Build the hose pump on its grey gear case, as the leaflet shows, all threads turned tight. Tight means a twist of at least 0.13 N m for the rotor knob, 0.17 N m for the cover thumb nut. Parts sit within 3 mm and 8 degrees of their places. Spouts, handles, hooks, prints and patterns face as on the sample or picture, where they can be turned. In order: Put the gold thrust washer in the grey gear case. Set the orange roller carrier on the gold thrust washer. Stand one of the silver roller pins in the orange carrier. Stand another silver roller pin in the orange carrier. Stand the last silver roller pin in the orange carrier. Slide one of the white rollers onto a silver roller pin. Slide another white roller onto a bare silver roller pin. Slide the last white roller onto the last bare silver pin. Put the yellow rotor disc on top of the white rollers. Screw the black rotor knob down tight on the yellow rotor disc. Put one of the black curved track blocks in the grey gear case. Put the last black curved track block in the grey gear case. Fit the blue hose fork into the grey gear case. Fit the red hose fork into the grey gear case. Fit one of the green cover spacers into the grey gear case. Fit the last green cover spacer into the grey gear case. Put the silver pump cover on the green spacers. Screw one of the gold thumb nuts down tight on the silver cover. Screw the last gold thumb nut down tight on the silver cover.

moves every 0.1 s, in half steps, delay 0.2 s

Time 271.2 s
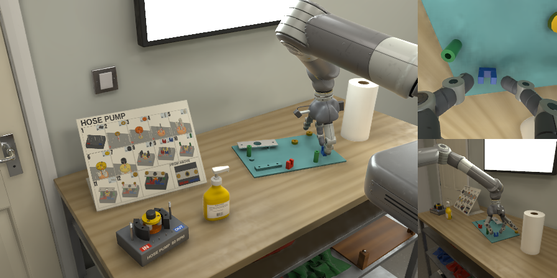C528 R598668556514599501493500600038t500468676i530625657m500530678r470624657e552551477

R500500500
hold
R498500501t500501500
Rt500505500m500496500
hold
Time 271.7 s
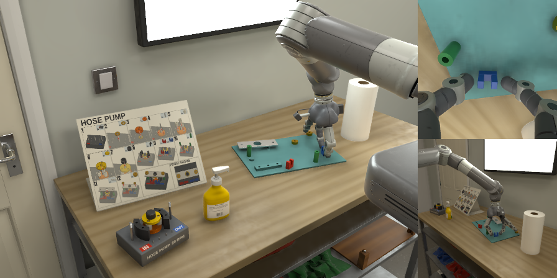C528 R598670556514599501493500600038t500468676i530625657m500530678r470624657e552552477

Rt500505500m500496500
Rt500505500m500496500
Rt500505500m500496500
Rt500504500m500496500
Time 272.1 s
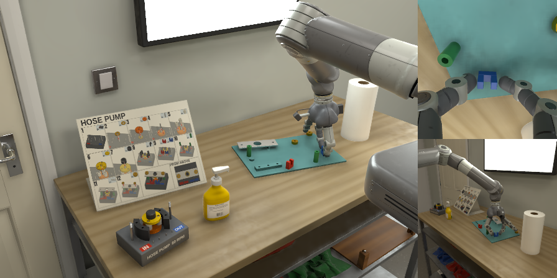C528 R598670556514599501493500600031t500472676i530625657m500527678r470624657e552552477

Rt500501500m500499500
Rt500506497i500496504m500489496r500496503
Rt500513495i500493506m500479492r500493506
Rt500516493i500493506m500474489r500492506
